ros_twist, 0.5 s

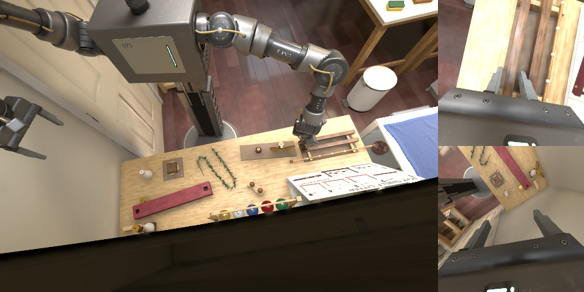R 500 -180 655, 0 0 -100, 99 -12 0, 92. L 208 688 47, -13 48 -87, 97 25 0, 34. Base. Camera 682 372 1104, -36 -16 -92, -9 99 -14

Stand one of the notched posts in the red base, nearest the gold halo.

right_twist: {linear: {x: 0.000, y: 0.000, z: 0.000}, angular: {x: 0.00, y: 0.00, z: 0.00}}
right_gripper: {position: 0.092}
left_twist: {linear: {x: 0.000, y: 0.001, z: -0.012}, angular: {x: 0.00, y: 0.00, z: 0.00}}
left_gripper: {position: 0.034}
cmd_vel: {linear: {x: 0.000, y: 0.000}, angular: {z: 0.000}}
